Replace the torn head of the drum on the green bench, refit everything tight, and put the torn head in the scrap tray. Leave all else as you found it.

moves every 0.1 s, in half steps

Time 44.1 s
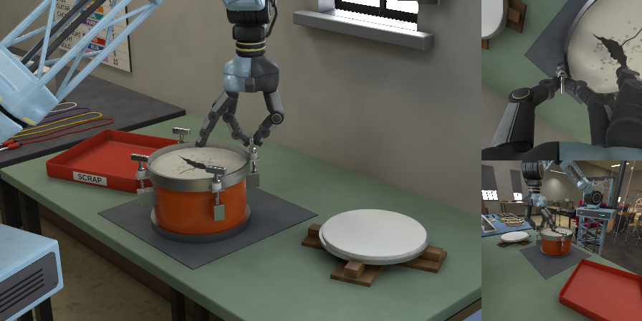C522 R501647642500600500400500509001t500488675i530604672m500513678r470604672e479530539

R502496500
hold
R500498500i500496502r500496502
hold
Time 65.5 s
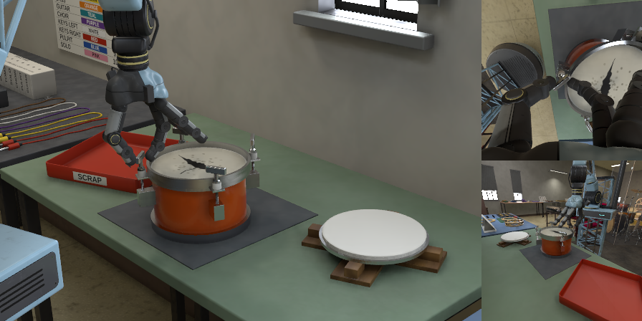C522 R445647621500600500577500564020t500477676i530625657m500521678r470625657e433497539

R502498498500396500500
R504500499498398500500e546512483
R504500499500398500500
R504496499500422500500
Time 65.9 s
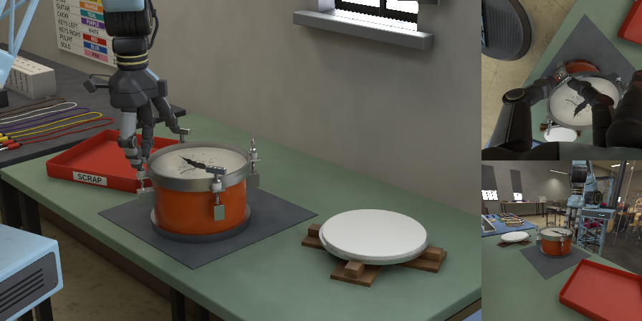C522 R445647621500600500525500597020t500477676i530625657m500521678r470625657e441499535

R502484500500496500500
R500472500500568500500
R498464500500606500500
R498468500500610502500t500500499e453480497
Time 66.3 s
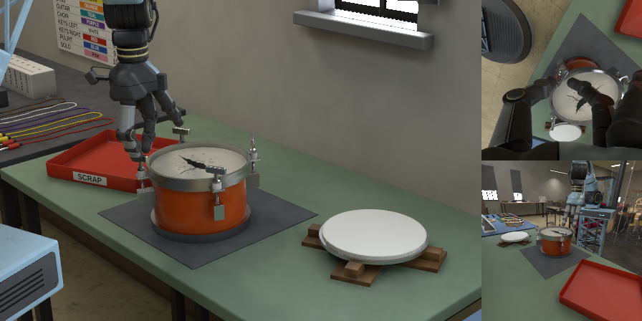C522 R445643621500600500531500595019t500478676i530625657m500521678r470625657e436497534

R500480500500606502500t500499500e464486501
R502492500500602500500e469490508
R500498500500600500500e470492512
R498500500500600500500
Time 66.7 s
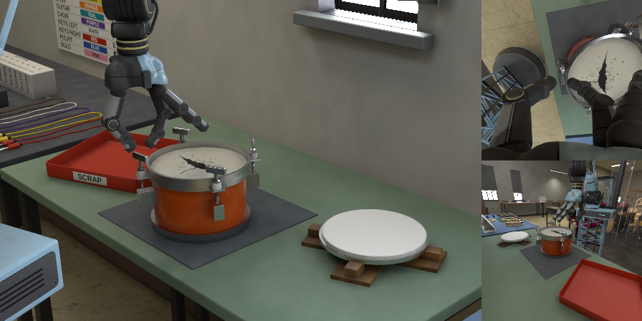C522 R445640621500600500591500542020t500478676i530625657m500521678r470625657e429494535

R500500500500598500500
R500500500500598500500
R500500500500596500500
R500500500500596500500
